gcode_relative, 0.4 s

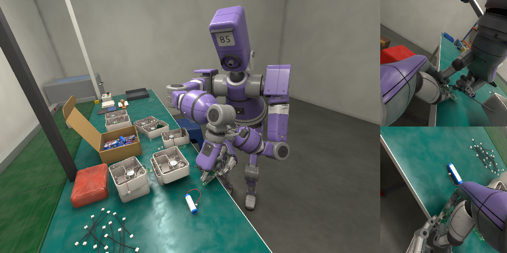R 608 24 27, -34 1 -94, 87 -36 -32, 20, tips 17 22 106, 17 71 108, 6 44 75, -10 40 66. L 585 19 28, 83 -42 -37, -45 -89 1, 7, tips 16 -42 124, 15 -75 126, 5 -54 124, -10 -40 66. Camera 1087 201 479, -79 -42 -45, -42 90 -9

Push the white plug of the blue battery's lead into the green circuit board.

T1 G91 G1 X26.9 Y4.8 Z18.1 A1.7 B-3.1 C11.3 S20.1
T1 M100 (middle) 0.0 -0.1 -1.3
T2 G91 G1 X0.0 Y0.0 Z0.0 A0.0 B0.0 C0.0 S0.0
